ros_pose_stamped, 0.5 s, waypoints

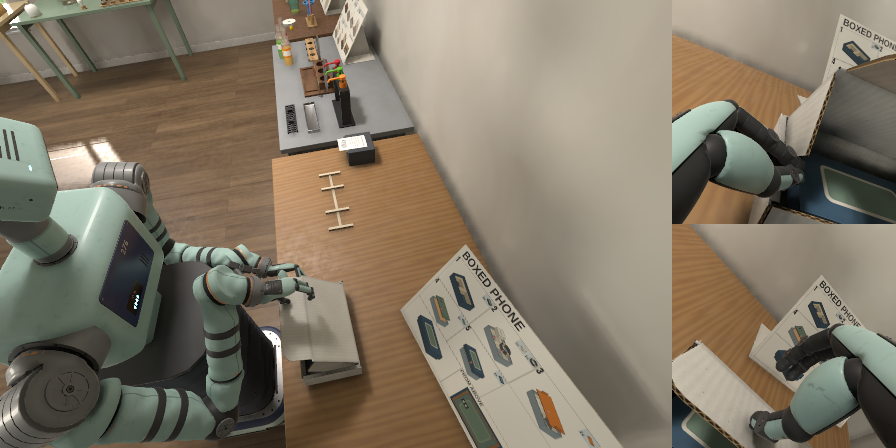R 406 -44 987, 23 1 -97, 97 4 23, 43, tips 13 14 104, 18 69 105, 3 70 105. L 402 34 867, 42 -83 -37, -89 -45 -1, 0, tips 11 -34 104, 17 -40 105, 4 -44 105. Base. Camera 515 -382 1692, 2 61 -79, 98 -15 -9
right_pose: {position: {x: 0.4061, y: -0.0440, z: 0.9873}, orientation: {x: 0.688, y: 0.716, z: 0.085, w: 0.081}}
right_gripper: {position: 0.0434}
right_thumb: {thumb_x: 0.0133, thumb_y: 0.0137, thumb_z: 0.1041}
right_index: {index_x: 0.0176, index_y: 0.0693, index_z: 0.1055}
right_middle: {middle_x: 0.0033, middle_y: 0.0701, middle_z: 0.1052}
left_pose: {position: {x: 0.4023, y: 0.0340, z: 0.8672}, orientation: {x: 0.705, y: -0.435, z: 0.478, w: 0.292}}
left_gripper: {position: 0.0000}
left_thumb: {thumb_x: 0.0113, thumb_y: -0.0339, thumb_z: 0.1043}
left_index: {index_x: 0.0173, index_y: -0.0401, index_z: 0.1048}
left_middle: {middle_x: 0.0036, middle_y: -0.0444, middle_z: 0.1050}
base: {forward: 0.0000, left: 0.0000, turn_left: 0.000}

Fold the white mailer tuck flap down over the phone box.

right_pose: {position: {x: 0.4023, y: -0.0441, z: 0.9575}, orientation: {x: 0.682, y: 0.714, z: 0.114, w: 0.106}}
right_gripper: {position: 0.0551}
right_thumb: {thumb_x: 0.0123, thumb_y: 0.0019, thumb_z: 0.1040}
right_index: {index_x: 0.0173, index_y: 0.0693, index_z: 0.1052}
right_middle: {middle_x: 0.0033, middle_y: 0.0700, middle_z: 0.1052}
left_pose: {position: {x: 0.4031, y: 0.0344, z: 0.8661}, orientation: {x: 0.706, y: -0.435, z: 0.477, w: 0.292}}
left_thumb: {thumb_x: 0.0124, thumb_y: -0.0382, thumb_z: 0.1032}
left_index: {index_x: 0.0176, index_y: -0.0412, index_z: 0.1045}
left_middle: {middle_x: 0.0031, middle_y: -0.0431, middle_z: 0.1046}
base: {forward: -0.0001, left: -0.0001, turn_left: 0.000}
